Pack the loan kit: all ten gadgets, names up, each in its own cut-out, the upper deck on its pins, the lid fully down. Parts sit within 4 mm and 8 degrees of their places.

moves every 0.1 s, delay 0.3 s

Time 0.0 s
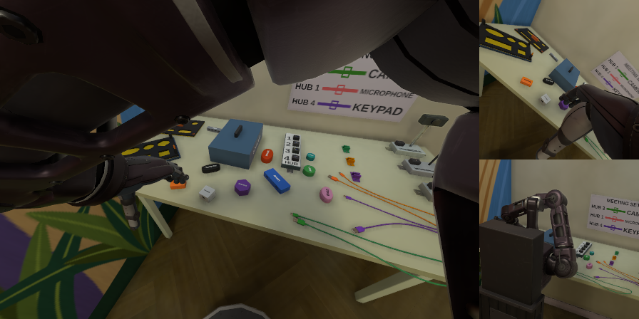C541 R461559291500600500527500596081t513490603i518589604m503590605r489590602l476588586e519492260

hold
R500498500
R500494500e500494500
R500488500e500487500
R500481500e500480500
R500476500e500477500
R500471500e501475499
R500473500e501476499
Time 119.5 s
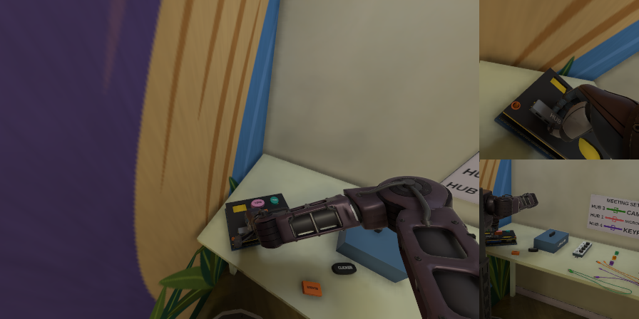C541 R509635315500600500480500598016t513524604i520553605m505554605r492536547l482535543e575561289

hold
Rt500498500i500503500m500503500r500500501l500500501
Ri500502500m500502500r500499504l500499503
Rr500499503
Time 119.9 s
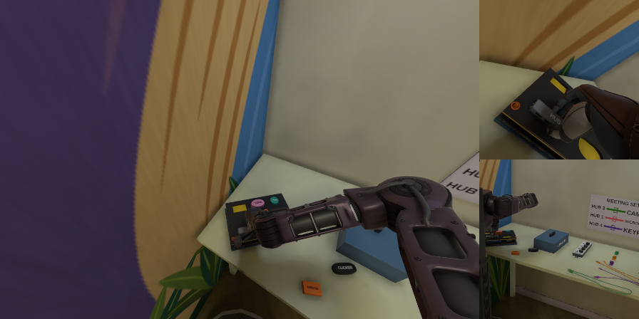C541 R509635315500600500480500598021t513522604i520555605m505556605r492536547l482535543e575562289

R500495498500499500500t499499500r500499506l501499504
R503487496500497500500r500499504
R511483489500491500500t499488500i500512500m500512500r500499504l501499503
R523487479500482500500t500479500i500521500m500521500e533480481
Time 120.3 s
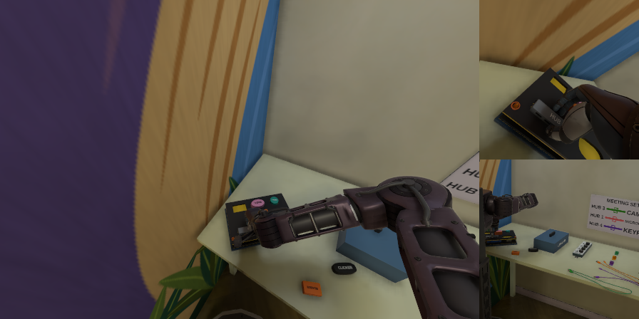C541 R509635315500600500480500598026t513520604i520559605m505559605r492535550l482534545e575562289

R532492470500474500500e541479470
R536496466500470500500l500500501e546483461
R536498466500469500500e548491453
R536499466500469500500e546493448
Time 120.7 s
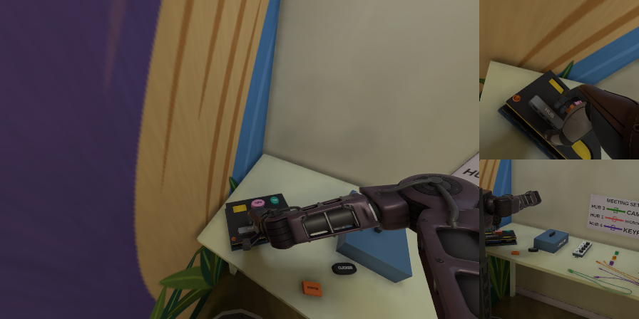C541 R513630311500600500468500595048t512509605i520570606m506570605r492533555l483533549e582556285

R536499466499469500500e535486452
R536501465499468499500e522475462
R533502470499471500500e513475471
R526504477500477500500e512486475
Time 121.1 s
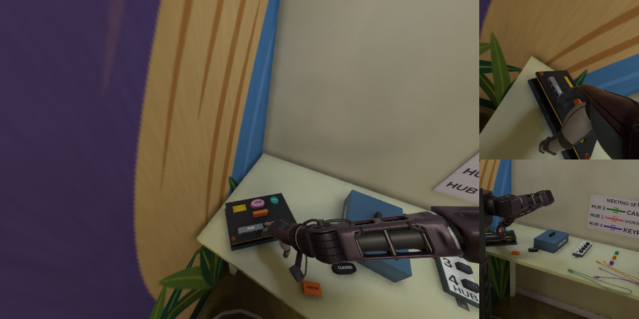C541 R528629298500600500432500574069t513498604i520580605m505580605r492533556l482533550e600551268

R521505483500482500500e511500477
R519506483500484499500e511505477
R520512481500482499500e512517473
R521519479500480499500e513528469
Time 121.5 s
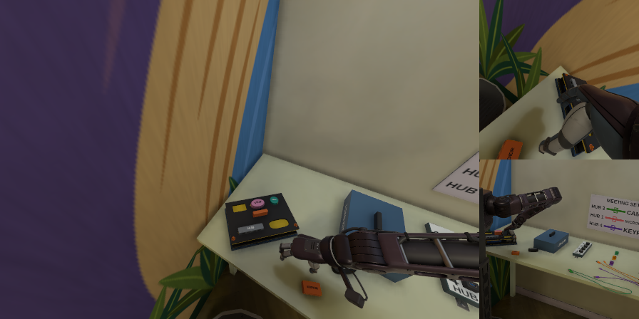C541 R541630286500600500410499543069t513498604i520580605m505580605r492533556l482533550e608544254

R517521482499484500500e510529475
R510518489
R503513496500497500500e501515493
R500508499e500512496
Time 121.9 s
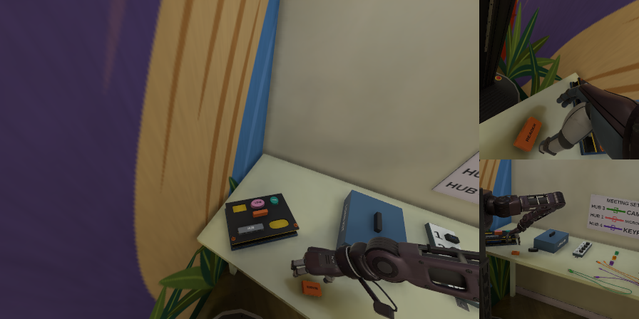C541 R549635279500600500402500520069t513498604i520580605m505580605r492533556l482533550e613550244

R500504500e501506496
Re500502499
hold
hold
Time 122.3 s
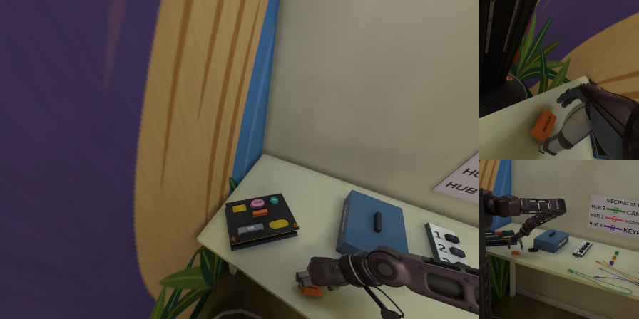C541 R552640276500600500401500513069t513498604i520580605m505580605r492533556l482533550e614557240

hold
R498491503500498500500e501502495
R497482508500495500500e501501496
R496478520500492500500e498500508
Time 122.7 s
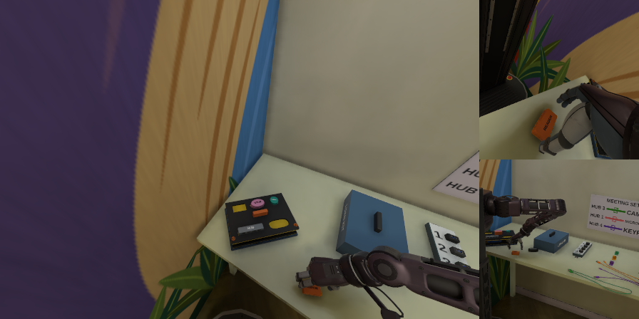C541 R552641276500600500401500513069t513498604i520580605m505580605r492533556l482533550e614558240

R494479532500490500500e493500524
R491484544500488500500
R490490550500487499500
R489496552500487500500
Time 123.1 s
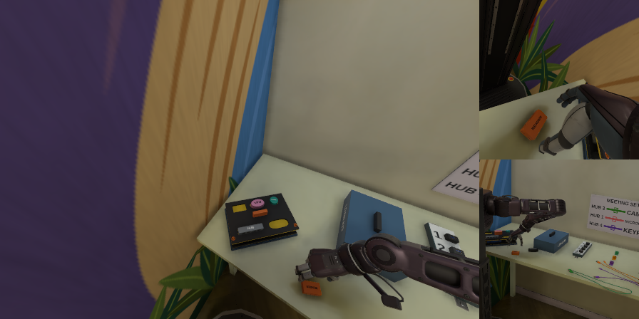C541 R551634282500600500400500505069t513498604i520580605m505580605r492533556l482533550e614558240

R489498552500488500500
R490499547500490500500
R492499541501492500500e476503534
R494500529e481502525
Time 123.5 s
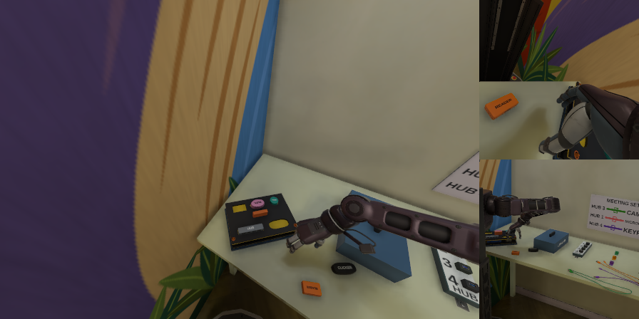C541 R548631301500600499401500487069t513498604i520580605m505580605r492533556l482533550e607559256

R496500519e489502513
R497499510
R498500505
hold
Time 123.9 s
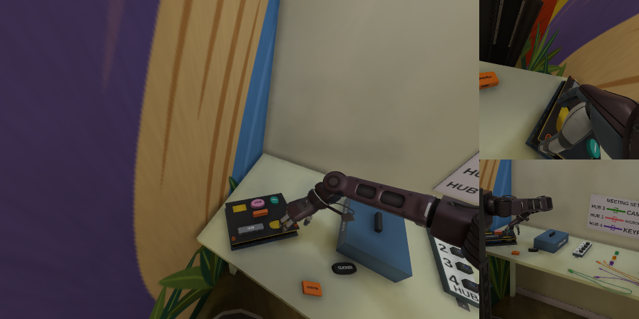C541 R545631315499600499402499478069t513498604i520580605m505580605r492533556l482533550e598561270

hold
hold
hold
hold
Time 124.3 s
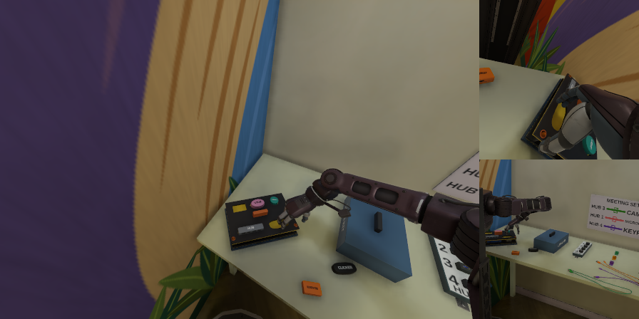C541 R545631318500600500402500479069t513498604i520580605m505580605r492533556l482533550e596562272

R500499494500494499500t500506500i500490500m500495500
R502499487500488499500
R503499479500482500500t500506500i500496500m500495500
R504500473500478500500t500506500i500498500m500495500
R504500468500474500500t500505500m500495500e503497497
R504500466500471500500t500504500i500497500m500499500e503495497
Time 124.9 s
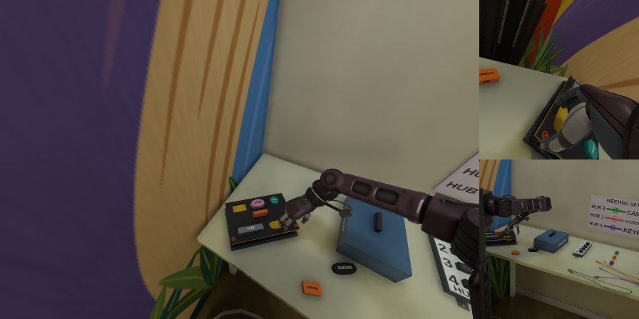C541 R545630315500600500404500471059t513503604i520572605m505576605r492533556l482533550e596562272

R504499466500471500500t500501500i499500500m500500501e502488499
R505500466500470500500t500505500i500497500m500497500r500501499e501489500
R505500466499471500500t500501500i500500499m500498500r500501500
R505501466499471499500t500499500i501500500e499486503
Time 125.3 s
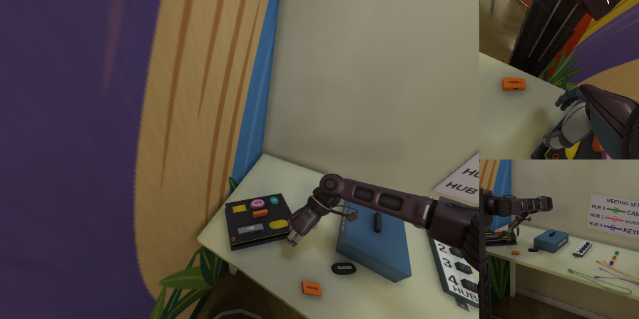C541 R547631304500600500419500441050t513508604i520570605m505571605r492533556l482533550e598561270

R505504466500471499500t500498500i500501500e498488503
R504506467500471500500
R504513469499474500500
R504518473499479500500e494498508
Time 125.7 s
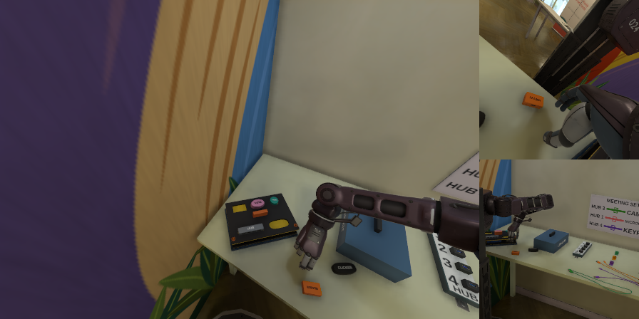C541 R550631290500600500449500414047t513510604i520569605m505570605r492534555l482533550e598557270

R502518483500488499500
R500515491500495499500
R499511496
R500506499
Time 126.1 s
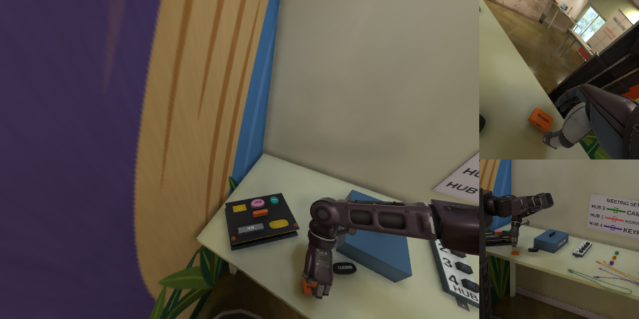C541 R552636278500600500483500402048t513509604i520569605m505570605r492534555l482533550e597556271

hold
hold
hold
hold
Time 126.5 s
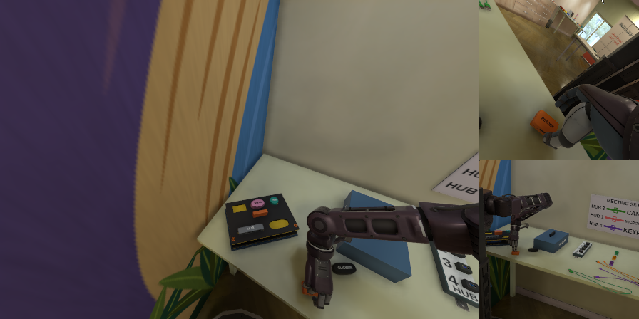C541 R552641276500600500487500401048t513509604i520569605m505570605r492534555l482533550e596557273

hold
R499504499
R499509499
R499513499
R499513499501500501500t500506500i500494500m500494500
R499511499t500512500i500488500m500488500
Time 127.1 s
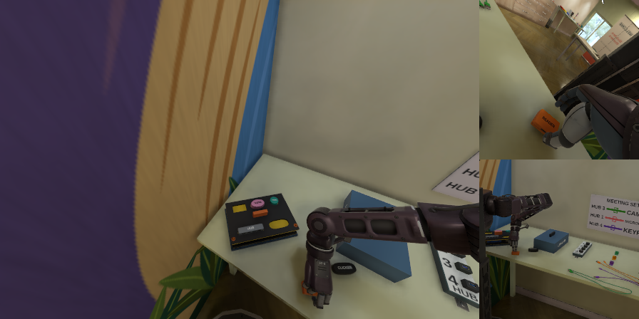C541 R552642276500600500487500401048t513509604i520569605m505570605r492534555l482533550e596558273

R499508500t500512500i500488500m500488500
Rt500511500
Rt500498500i500499500
Rt500503499i500498499m500498499
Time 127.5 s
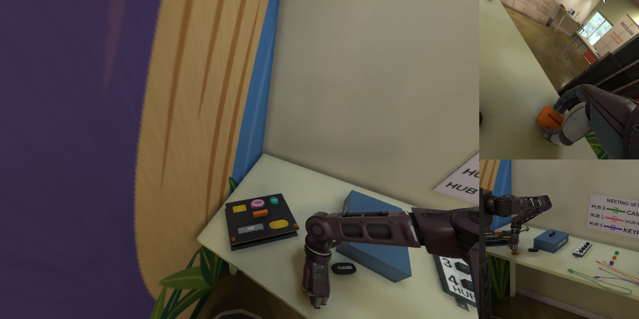C541 R552647276499600501487500401032t513517605i520561605m505561605r492534555l482533550e595561273

Rt501509498i499495499m500496498r500500498l500500498
Rt501515497i499494499m500495498
Rt501513497r500500497l501500498
Rt501514496i499493498m499493498l501500498
R499495499500501500500t501514497r500500498
R499486500500504500500r500500498l500500498e504488497
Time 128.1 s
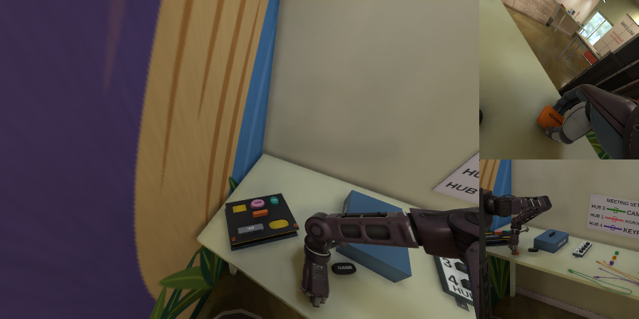C541 R552647276499600501487500401026t513519604i520558605m506558605r492534554l482533548e595562273

R498477500500510500500m500493498r499500498l500500498
R497471501500518499500
R495468504500525500500r500500498l500500498
R493466507499530500500
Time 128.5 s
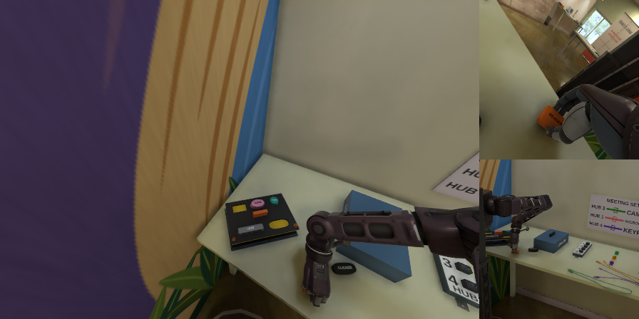C541 R552644276499600501483500401026t513519604i519557605m505557605r492534551l483533546e596560273

R489467511499532500500e512484482
R485470516500532500500r500501498l500501499e507485488
R481476521500532500500e503488494
R478482525500533500500e500492499
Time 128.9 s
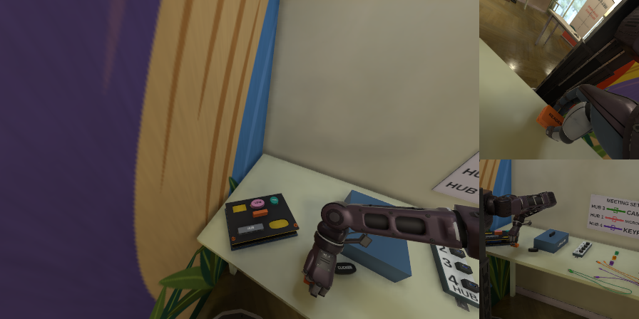C541 R550631278500600500450500413026t513519605i519557605m505557605r492534549l482533544e601553266

R476490527500532500500e497495504
R475495528500532500500e495496507
R474498528500532500500e493496510
R474500527500532500500r499501499l500501500e490493512
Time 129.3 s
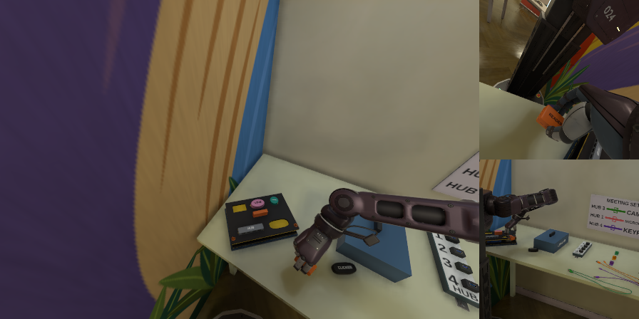C541 R543622287500600500418500443026t513519605i519557605m505557605r492535547l482534543e603548263

R474501528501532500500e489493513
R475501528501532500500e487493514
R475500528501532500500e485492516
R474500528501532500500e477485521
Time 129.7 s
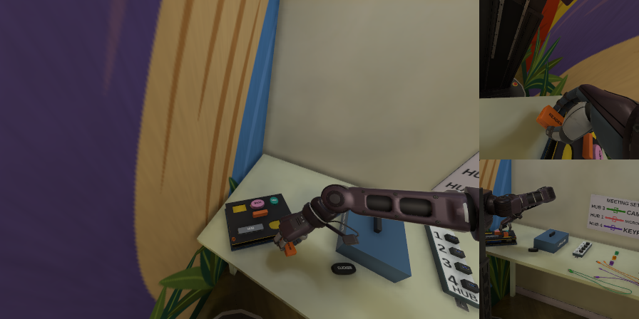C541 R533622298501600499401500484026t513519605i519557605m505557605r491535547l482534543e600546267

R475500526501530500500e469474524
R479500521500525500500e470477521
R482500517500521500500e486499512
R482500517500522500500e499525507
